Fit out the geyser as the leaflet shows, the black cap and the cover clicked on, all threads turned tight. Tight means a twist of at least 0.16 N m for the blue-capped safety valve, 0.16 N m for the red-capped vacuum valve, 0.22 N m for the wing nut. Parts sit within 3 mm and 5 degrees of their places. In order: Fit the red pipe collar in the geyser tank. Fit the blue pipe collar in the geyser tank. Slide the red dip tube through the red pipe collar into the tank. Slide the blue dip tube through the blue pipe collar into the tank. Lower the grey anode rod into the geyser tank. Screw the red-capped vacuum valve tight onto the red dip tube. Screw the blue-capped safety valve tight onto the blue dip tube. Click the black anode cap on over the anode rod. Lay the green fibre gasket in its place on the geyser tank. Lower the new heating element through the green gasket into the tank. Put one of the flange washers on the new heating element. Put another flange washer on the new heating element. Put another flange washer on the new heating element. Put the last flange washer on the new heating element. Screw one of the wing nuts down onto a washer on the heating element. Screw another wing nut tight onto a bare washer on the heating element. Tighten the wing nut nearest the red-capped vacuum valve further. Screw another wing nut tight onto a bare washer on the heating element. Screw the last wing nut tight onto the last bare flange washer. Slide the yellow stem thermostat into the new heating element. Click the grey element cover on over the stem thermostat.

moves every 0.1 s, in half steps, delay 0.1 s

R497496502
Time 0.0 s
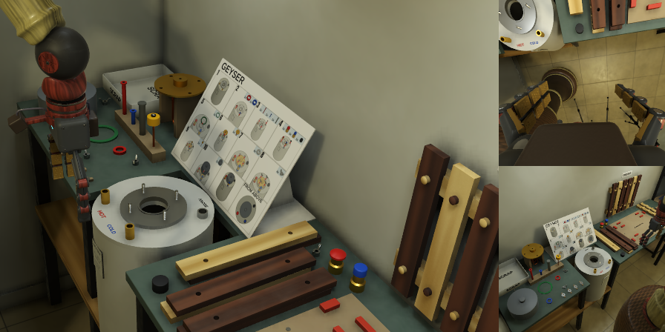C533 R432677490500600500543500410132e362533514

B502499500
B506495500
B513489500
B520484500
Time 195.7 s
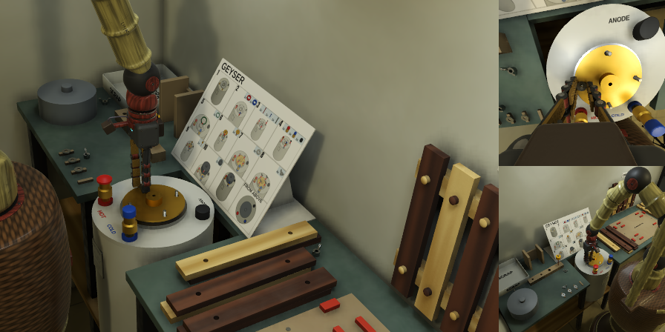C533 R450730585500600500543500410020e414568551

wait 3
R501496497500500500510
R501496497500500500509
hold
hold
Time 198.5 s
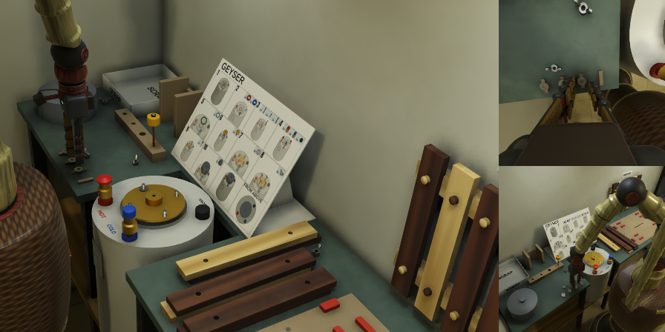C533 R403731614500600500543500410030e390569567

R498502497
hold
hold
hold
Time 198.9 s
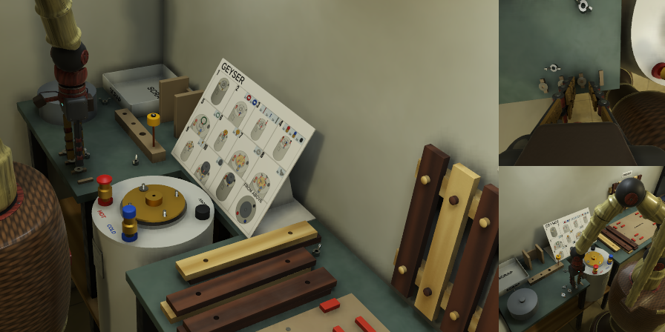C533 R403732614500600500543500410030e390569567

R500512500
R500528500
R501532497
R501524497
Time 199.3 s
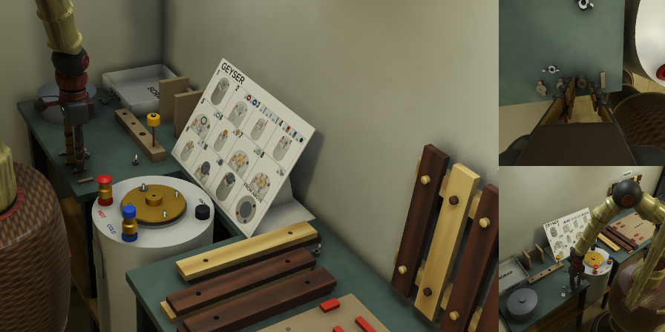C533 R403736614500600500543500410030e391572570

R500512496
hold
hold
R499496498502502499488
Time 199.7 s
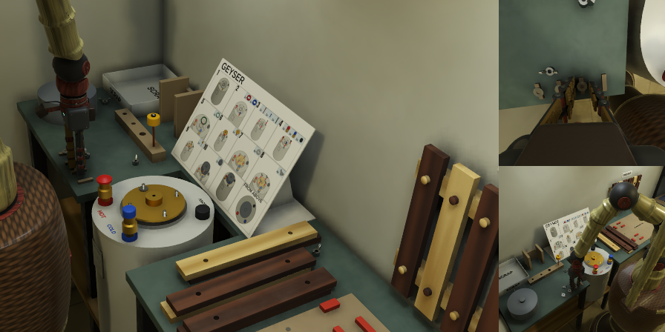C533 R403739614500600500543500410030e392574572

hold
R499496498500500500500
hold
hold
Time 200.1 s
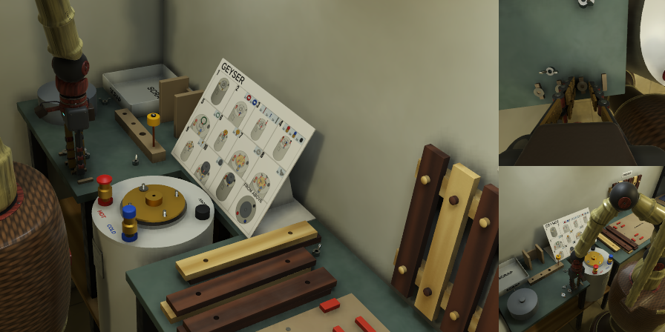C533 R403738614500600500542500409026e392574572

hold
hold
hold
R500476496500500500496
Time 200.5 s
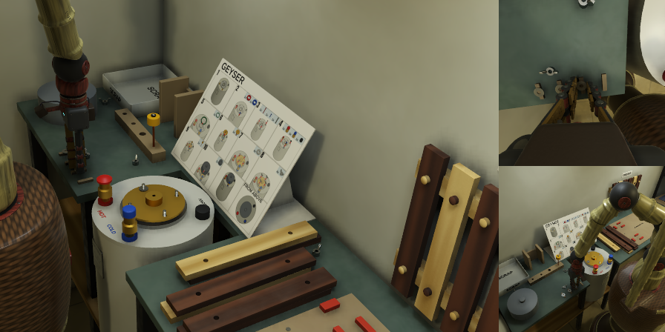C533 R403738614500600500542500409021e392574572

R503454493
R515426486
R527414471
R546414457
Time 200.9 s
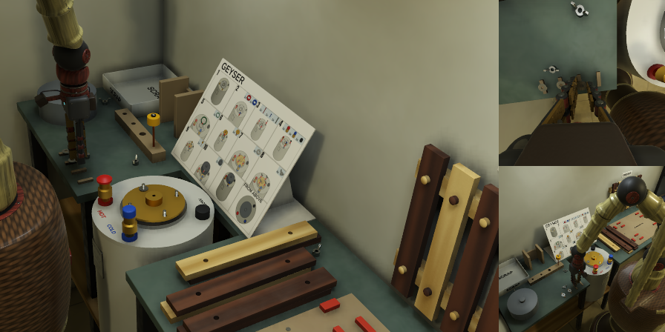C533 R405728613500600501542501409020e391568565

R563430442
R574450433
R580468427
R585484424
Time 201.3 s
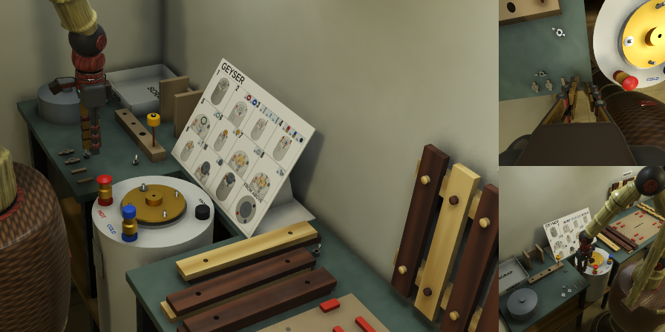C533 R419715600499600501542502409020e393559549

R585492421
R585496421
R585498421
R585500421498498497500
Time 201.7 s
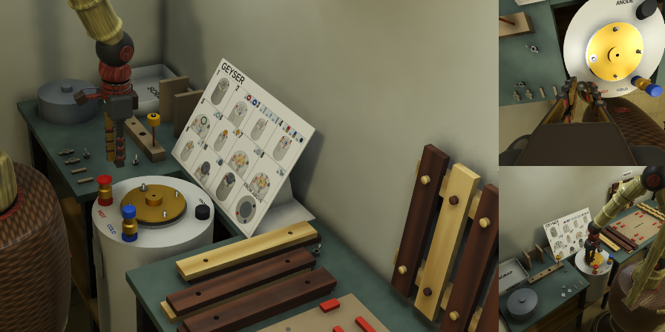C533 R439714583499600501542501409020e400557540

R585504421
R584510422
R582518423
R570526435
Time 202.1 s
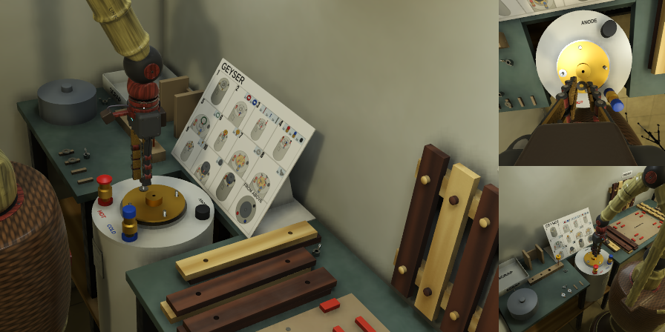C533 R455715569500600501543501410020e406558536

R554534447
R534532467
R516528481
R504518491
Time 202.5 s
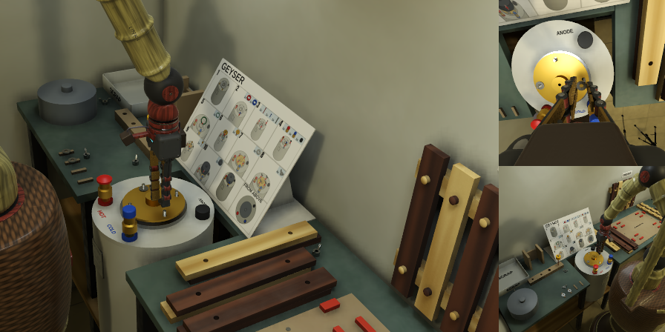C533 R465722560500600501543500410020e416562535

R501510494
R501504497500500500500
R501502497
hold
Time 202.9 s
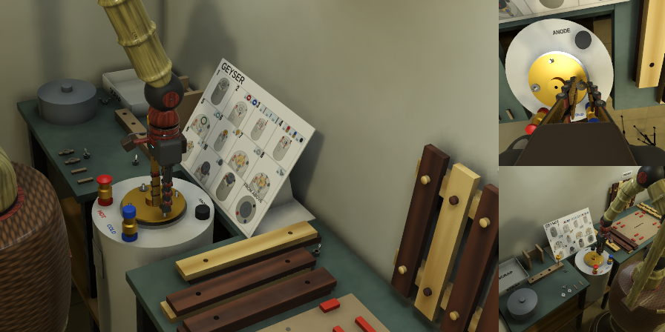C533 R465725559500600500543500410020e418564536

R499498498
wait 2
R500498496
R501500494
R501502494
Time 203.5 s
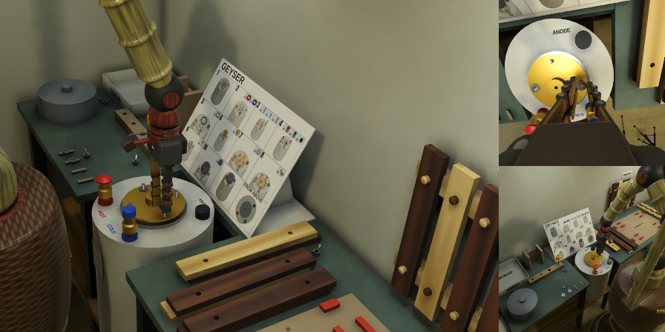C533 R465725559500600500543500410020e419565536

R501502497
R499502498
R499502498
R499502498
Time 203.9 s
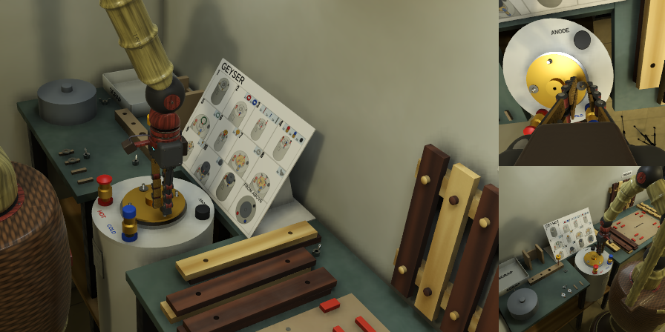C533 R466726559500600500543500410020e420565536

R499502498
R499504498
R499506498
R499508498
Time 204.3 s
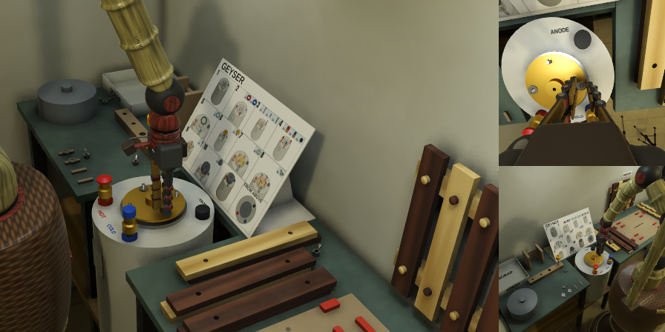C533 R465727559500600500543500410020e421566537

R498508497
R498508497
R498506497
hold
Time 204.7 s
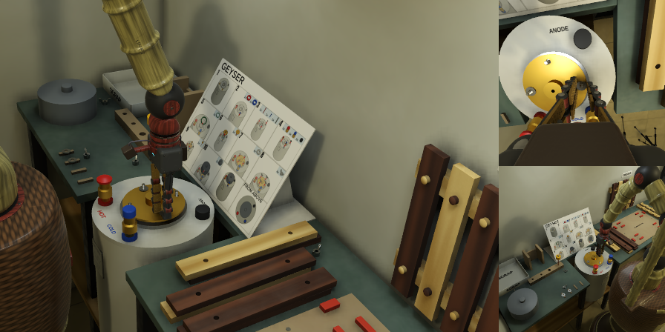C533 R465729559500600500543500410020e422567537

hold
hold
R501498497500500500510
R501498497500500500509
hold
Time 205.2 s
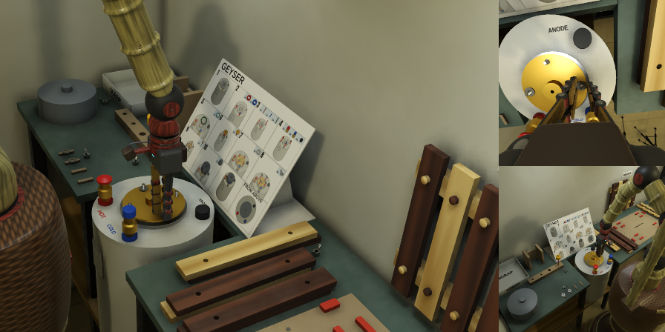C533 R466730559500600500543500410020e423568538

R499496498
hold
hold
hold
